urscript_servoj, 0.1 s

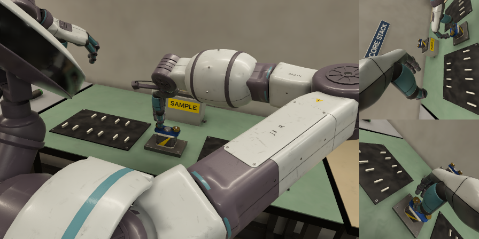R joints 150 39 -107 117 70 -59 60, 727 -9 968, 8 -3 -100, 89 45 5, 27, tips 21 34 153, 34 82 154, 9 82 154. L joints 150 74 -85 125 78 -65 0, 685 297 1144, 50 27 -82, -65 75 -15, 68, tips 22 -14 154, 30 -102 155, 6 -102 155. Torso joints 288. Base. Camera -98 -341 1412, 86 27 -44, 34 -94 9
servoj([2.6142, 0.6753, -1.8648, 2.0385, 1.2160, -1.0257, 1.0417]) # right
rq_move(196) # right
set_thumb([0.021, 0.034, 0.153]) # right
set_index([0.034, 0.082, 0.154]) # right
set_middle([0.009, 0.082, 0.154]) # right
servoj([2.6264, 1.2834, -1.4912, 2.1852, 1.3552, -1.1340, -0.0041]) # left
rq_move(110) # left
set_thumb([0.022, -0.014, 0.154]) # left
set_index([0.030, -0.102, 0.155]) # left
set_middle([0.006, -0.102, 0.155]) # left
set_torso([0.288])
set_base([0.000, 0.000, 0.0000])

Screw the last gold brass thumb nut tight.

servoj([2.5878, 0.7051, -1.8435, 2.0020, 1.3368, -0.9359, 0.8055]) # right
rq_move(195) # right
set_thumb([0.021, 0.033, 0.154]) # right
set_index([0.033, 0.082, 0.155]) # right
servoj([2.6265, 1.2823, -1.4913, 2.1847, 1.3546, -1.1347, -0.0034]) # left
rq_move(109) # left
set_middle([0.006, -0.103, 0.155]) # left
set_base([0.000, 0.000, 0.0003])
